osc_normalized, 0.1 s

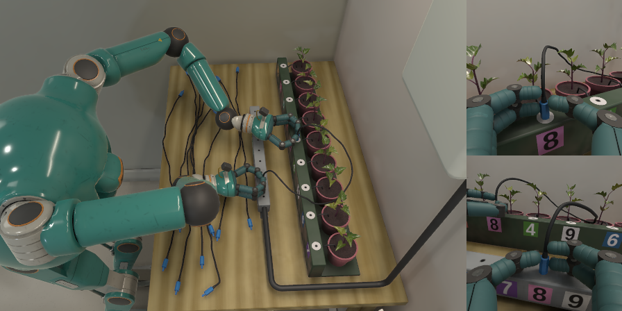R 576 41 65, 99 13 -6, 13 -98 14, 8, tips 0 -13 129, 12 12 130, -12 12 131. L 691 171 107, 95 -32 -1, -32 -94 -12, 7, tips 0 13 129, 12 -11 130, -12 -12 130. Base. Camera 462 -614 1009, 2 62 -78, 100 -4 -1

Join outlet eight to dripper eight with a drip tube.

[-0.036, -0.007, 0.009, 0.000, 0.000, 0.000, 0.68, 0.000, 0.000, 0.000, 0.000, 0.000, 0.000, 0.000, 0.000, 0.000, -0.035, 0.011, 0.010, 0.000, 0.000, 0.000, 0.68, 0.000, 0.000, 0.000, 0.000, 0.000, 0.000, 0.000, 0.000, 0.000, 0.000, 0.000, 0.000]
